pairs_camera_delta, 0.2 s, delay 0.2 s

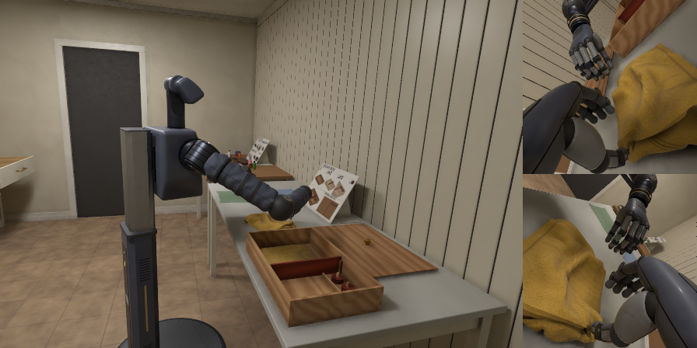R 129 199 1565, 3 81 59, -51 -49 70, 50, tips 16 14 124, 21 79 125, 4 79 125, -12 80 122, -28 82 109. L 20 162 1721, 36 93 9, -54 12 83, 51, tips 15 -14 124, 21 -80 125, 4 -80 125, -12 -80 122, -27 -82 109. Base. Camera 605, 4 -98 -21

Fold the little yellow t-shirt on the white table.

R: position x=-35 y=-4 z=-62 rotation rx=-5.1 ry=-1.9 rz=+1.3 grip=-1 thumb thumb_x=+0 thumb_y=+1 thumb_z=+0 index index_x=+0 index_y=+0 index_z=+0 middle middle_x=+0 middle_y=+0 middle_z=+0 ring ring_x=+0 ring_y=+0 ring_z=+0 little little_x=+0 little_y=+1 little_z=+0 | L: position x=-68 y=-17 z=-13 rotation rx=+0.6 ry=+0.3 rz=+4.9 grip=+1 thumb thumb_x=+1 thumb_y=+0 thumb_z=+0 index index_x=+0 index_y=+0 index_z=+0 middle middle_x=+0 middle_y=-1 middle_z=+0 ring ring_x=+0 ring_y=+0 ring_z=+0 little little_x=+0 little_y=+0 little_z=+0 | base forward=+0 left=+0 turn_left=+0.0
